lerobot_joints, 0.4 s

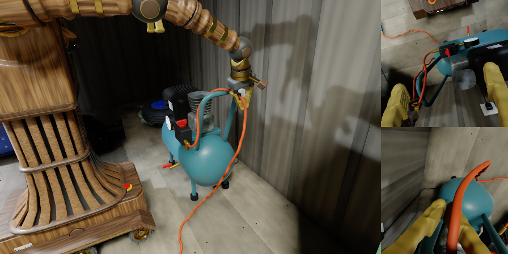R joints 94 13 26 40 -18 -45 -94, 662 -249 514, 21 19 -96, -98 0 -22, 0. L joints 116 3 82 81 116 88 -104, 427 -59 790, 0 0 -100, 0 100 0, 100. Torso joints 98. Camera 200 -886 798, 33 84 -42, 91 -40 -8
{"right_j1.pos": 93.6, "right_j2.pos": 13.5, "right_j3.pos": 25.8, "right_j4.pos": 39.6, "right_j5.pos": -18.1, "right_j6.pos": -44.7, "right_j7.pos": -93.7, "right_grip.pos": 0, "left_j1.pos": 115.8, "left_j2.pos": 2.6, "left_j3.pos": 82.2, "left_j4.pos": 81.1, "left_j5.pos": 115.5, "left_j6.pos": 87.9, "left_j7.pos": -103.7, "left_grip.pos": 100, "t1.pos": 97.7}

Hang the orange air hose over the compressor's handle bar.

{"right_j1.pos": 94.1, "right_j2.pos": 13.7, "right_j3.pos": 25.6, "right_j4.pos": 40.9, "right_j5.pos": -18.2, "right_j6.pos": -43.6, "right_j7.pos": -93.4, "right_grip.pos": 40, "left_j1.pos": 115.8, "left_j2.pos": 2.6, "left_j3.pos": 82.2, "left_j4.pos": 81.1, "left_j5.pos": 115.5, "left_j6.pos": 87.9, "left_j7.pos": -103.7, "left_grip.pos": 100, "t1.pos": 97.7}
